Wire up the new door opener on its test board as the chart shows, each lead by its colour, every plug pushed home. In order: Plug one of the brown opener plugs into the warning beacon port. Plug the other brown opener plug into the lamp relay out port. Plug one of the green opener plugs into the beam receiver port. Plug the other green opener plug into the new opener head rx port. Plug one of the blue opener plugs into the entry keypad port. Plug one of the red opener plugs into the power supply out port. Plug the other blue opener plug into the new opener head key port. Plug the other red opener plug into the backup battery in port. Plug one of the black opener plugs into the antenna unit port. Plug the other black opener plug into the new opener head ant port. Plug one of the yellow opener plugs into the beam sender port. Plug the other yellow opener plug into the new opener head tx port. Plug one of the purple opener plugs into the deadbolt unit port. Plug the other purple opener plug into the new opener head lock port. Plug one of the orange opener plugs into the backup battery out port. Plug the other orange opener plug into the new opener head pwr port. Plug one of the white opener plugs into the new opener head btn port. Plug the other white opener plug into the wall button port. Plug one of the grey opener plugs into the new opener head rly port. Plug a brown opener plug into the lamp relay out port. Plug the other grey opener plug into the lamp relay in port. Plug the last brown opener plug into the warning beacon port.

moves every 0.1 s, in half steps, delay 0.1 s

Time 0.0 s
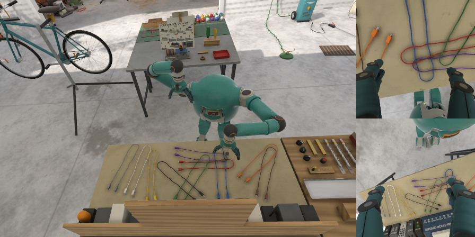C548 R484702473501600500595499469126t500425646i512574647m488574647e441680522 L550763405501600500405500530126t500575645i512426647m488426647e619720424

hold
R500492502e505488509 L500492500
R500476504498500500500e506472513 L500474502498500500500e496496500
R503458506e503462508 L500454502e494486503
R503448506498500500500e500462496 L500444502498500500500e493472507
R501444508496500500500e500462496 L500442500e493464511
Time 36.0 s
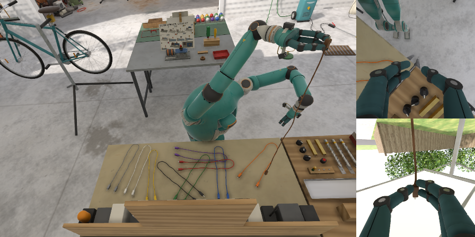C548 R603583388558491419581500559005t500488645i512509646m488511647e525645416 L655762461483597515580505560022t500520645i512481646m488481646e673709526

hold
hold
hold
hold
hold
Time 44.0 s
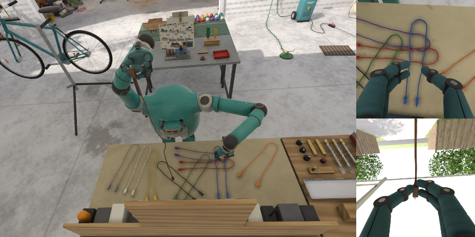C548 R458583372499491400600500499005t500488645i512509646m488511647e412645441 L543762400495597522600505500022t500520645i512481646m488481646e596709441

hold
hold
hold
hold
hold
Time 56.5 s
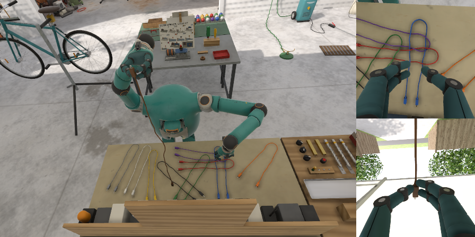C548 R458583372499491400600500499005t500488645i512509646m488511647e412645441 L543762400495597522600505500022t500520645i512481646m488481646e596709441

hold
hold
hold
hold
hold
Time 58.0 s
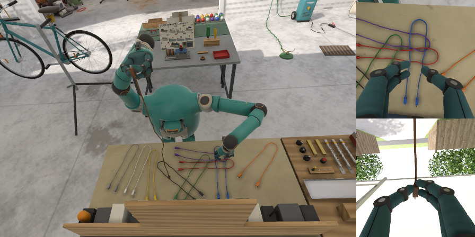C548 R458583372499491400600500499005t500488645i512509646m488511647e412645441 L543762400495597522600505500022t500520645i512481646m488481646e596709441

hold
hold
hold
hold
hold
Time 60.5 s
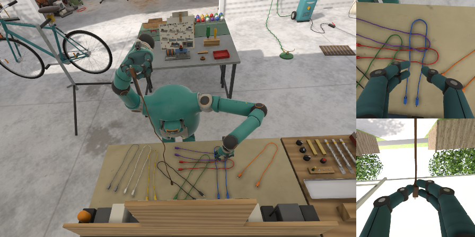C548 R458583372499491400600500499005t500488645i512509646m488511647e412645441 L543762400495597522600505500022t500520645i512481646m488481646e596709441

hold
hold
hold
hold
hold
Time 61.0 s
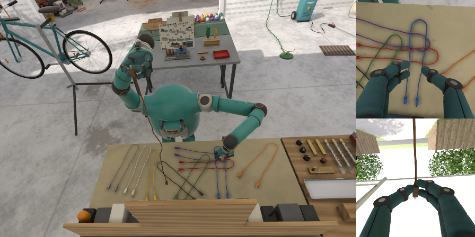C548 R458583372499491400600500499005t500488645i512509646m488511647e412645441 L543762400495597522600505500022t500520645i512481646m488481646e596709441

hold
hold
hold
hold
hold
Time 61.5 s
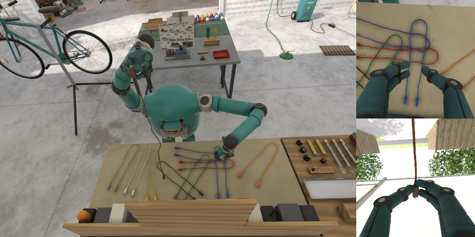C548 R458583372499491400600500499005t500488645i512509646m488511647e412645441 L543762400495597522600505500022t500520645i512481646m488481646e596709441

hold
hold
hold
hold
hold
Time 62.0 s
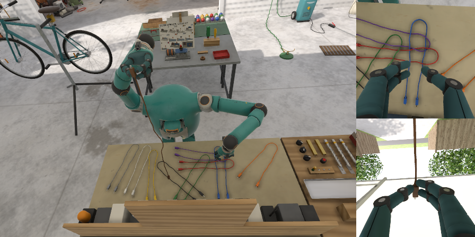C548 R458583372499491400600500499005t500488645i512509646m488511647e412645441 L543762400495597522600505500022t500520645i512481646m488481646e596709441

hold
hold
hold
hold
hold
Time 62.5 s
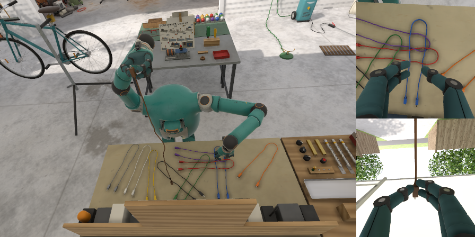C548 R458583372499491400600500499005t500488645i512509646m488511647e412645441 L543762400495597522600505500022t500520645i512481646m488481646e596709441

hold
hold
hold
hold
hold
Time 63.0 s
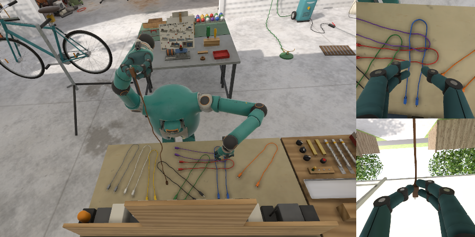C548 R458583372499491400600500499005t500488645i512509646m488511647e412645441 L543762400495597522600505500022t500520645i512481646m488481646e596709441

hold
hold
hold
hold
hold
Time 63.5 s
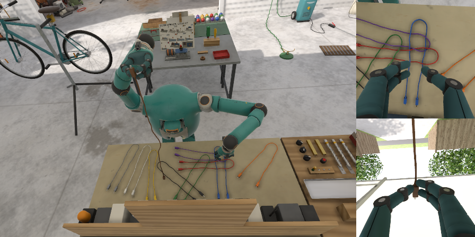C548 R458583372499491400600500499005t500488645i512509646m488511647e412645441 L543762400495597522600505500022t500520645i512481646m488481646e596709441

hold
hold
hold
hold
hold
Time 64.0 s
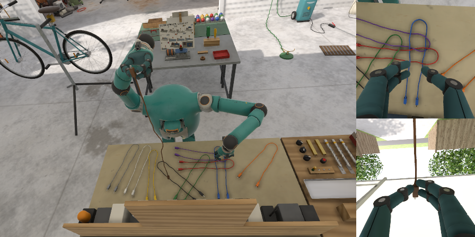C548 R458583372499491400600500499005t500488645i512509646m488511647e412645441 L543762400495597522600505500022t500520645i512481646m488481646e596709441

hold
hold
hold
hold
hold
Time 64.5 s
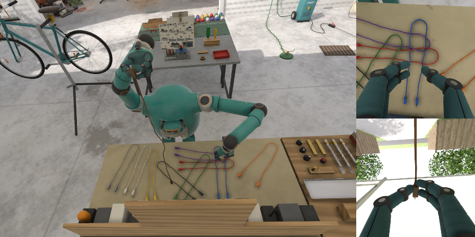C548 R458583372499491400600500499005t500488645i512509646m488511647e412645441 L543762400495597522600505500022t500520645i512481646m488481646e596709441

hold
hold
hold
hold
hold
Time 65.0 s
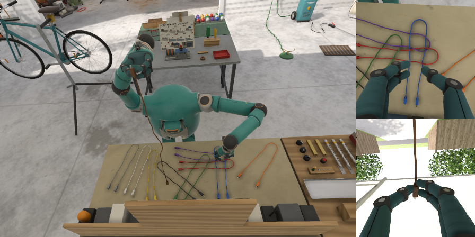C548 R458583372499491400600500499005t500488645i512509646m488511647e412645441 L543762400495597522600505500022t500520645i512481646m488481646e596709441

hold
hold
hold
hold
hold
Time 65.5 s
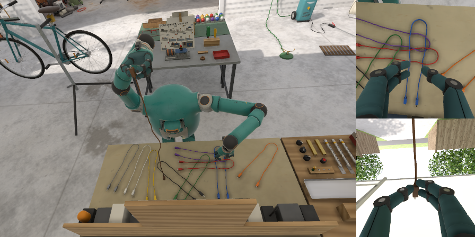C548 R458583372499491400600500499005t500488645i512509646m488511647e412645441 L543762400495597522600505500022t500520645i512481646m488481646e596709441

hold
hold
hold
hold
hold
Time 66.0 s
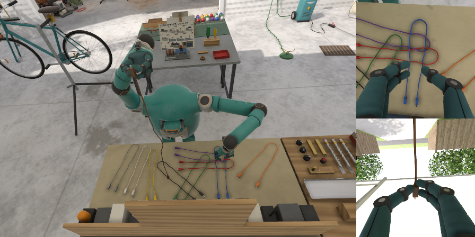C548 R458583372499491400600500499005t500488645i512509646m488511647e412645441 L543762400495597522600505500022t500520645i512481646m488481646e596709441

hold
hold
hold
hold
hold
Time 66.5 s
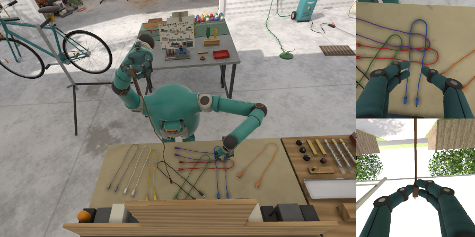C548 R458583372499491400600500499005t500488645i512509646m488511647e412645441 L543762400495597522600505500022t500520645i512481646m488481646e596709441

hold
hold
hold
hold
hold
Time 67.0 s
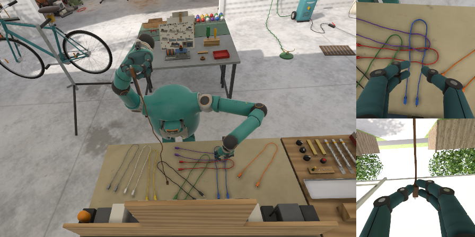C548 R458583372499491400600500499005t500488645i512509646m488511647e412645441 L543762400495597522600505500022t500520645i512481646m488481646e596709441

hold
hold
hold
hold
hold
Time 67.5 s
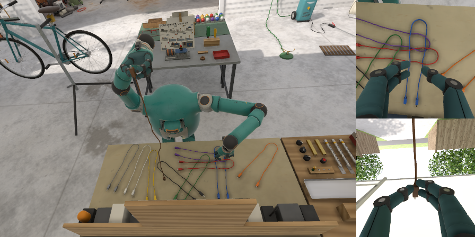C548 R458583372499491400600500499005t500488645i512509646m488511647e412645441 L543762400495597522600505500022t500520645i512481646m488481646e596709441

hold
hold
hold
hold
hold
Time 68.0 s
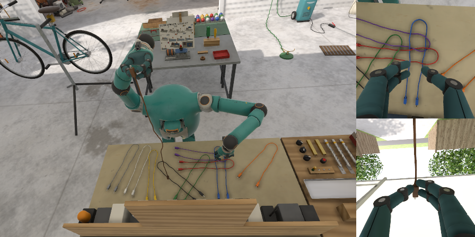C548 R458583372499491400600500499005t500488645i512509646m488511647e412645441 L543762400495597522600505500022t500520645i512481646m488481646e596709441

hold
hold
hold
hold
hold
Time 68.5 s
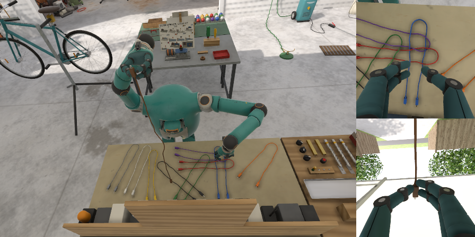C548 R458583372499491400600500499005t500488645i512509646m488511647e412645441 L543762400495597522600505500022t500520645i512481646m488481646e596709441

hold
hold
hold
hold
hold
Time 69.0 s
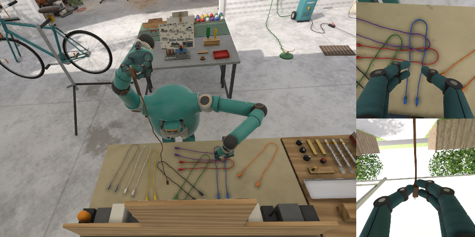C548 R458583372499491400600500499005t500488645i512509646m488511647e412645441 L543762400495597522600505500022t500520645i512481646m488481646e596709441

hold
hold
hold
hold
hold
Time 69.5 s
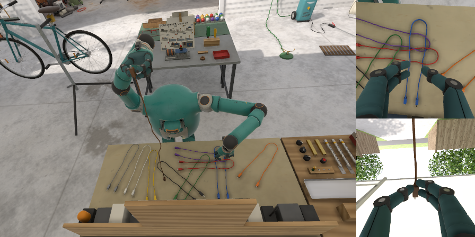C548 R458583372499491400600500499005t500488645i512509646m488511647e412645441 L543762400495597522600505500022t500520645i512481646m488481646e596709441

hold
hold
hold
hold
hold
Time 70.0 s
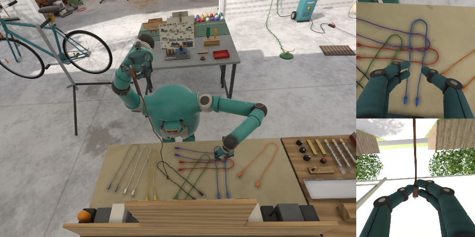C548 R458583372499491400600500499005t500488645i512509646m488511647e412645441 L543762400495597522600505500022t500520645i512481646m488481646e596709441

hold
hold
hold
hold
hold
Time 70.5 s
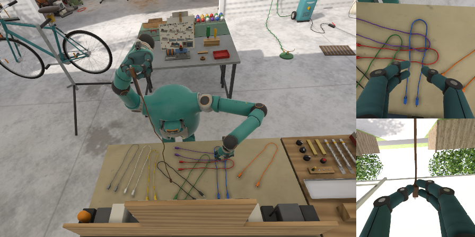C548 R458583372499491400600500499005t500488645i512509646m488511647e412645441 L543762400495597522600505500022t500520645i512481646m488481646e596709441

hold
hold
hold
hold
hold
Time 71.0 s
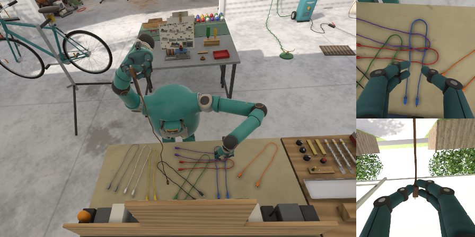C548 R458583372499491400600500499005t500488645i512509646m488511647e412645441 L543762400495597522600505500022t500520645i512481646m488481646e596709441

hold
hold
hold
hold
hold
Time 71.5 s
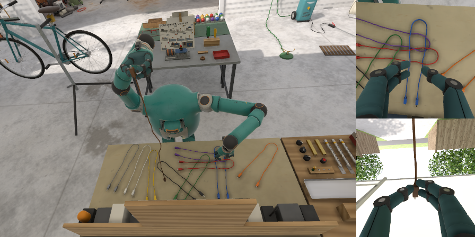C548 R458583372499491400600500499005t500488645i512509646m488511647e412645441 L543762400495597522600505500022t500520645i512481646m488481646e596709441

hold
hold
hold
hold
hold
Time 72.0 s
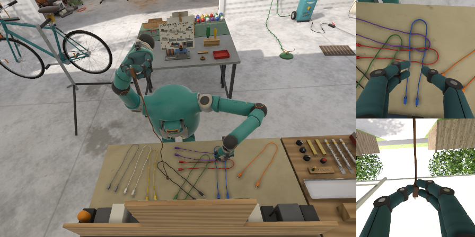C548 R458583372499491400600500499005t500488645i512509646m488511647e412645441 L543762400495597522600505500022t500520645i512481646m488481646e596709441

hold
hold
hold
hold
hold
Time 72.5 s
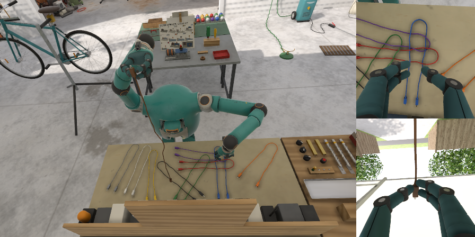C548 R458583372499491400600500499005t500488645i512509646m488511647e412645441 L543762400495597522600505500022t500520645i512481646m488481646e596709441

hold
hold
hold
hold
hold
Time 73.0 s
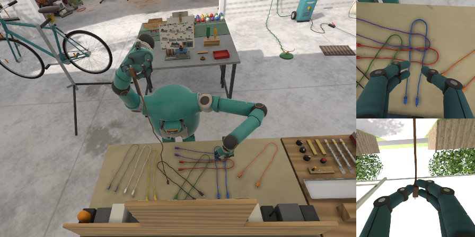C548 R458583372499491400600500499005t500488645i512509646m488511647e412645441 L543762400495597522600505500022t500520645i512481646m488481646e596709441

hold
hold
hold
hold
hold
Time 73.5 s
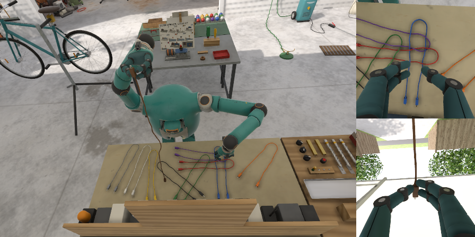C548 R458583372499491400600500499005t500488645i512509646m488511647e412645441 L543762400495597522600505500022t500520645i512481646m488481646e596709441

hold
hold
hold
hold
hold
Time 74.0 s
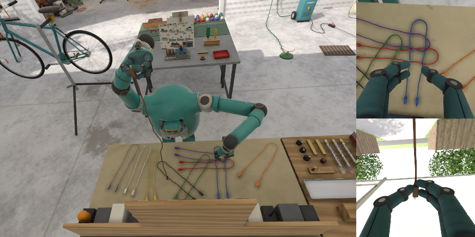C548 R458583372499491400600500499005t500488645i512509646m488511647e412645441 L543762400495597522600505500022t500520645i512481646m488481646e596709441

hold
hold
hold
hold
hold
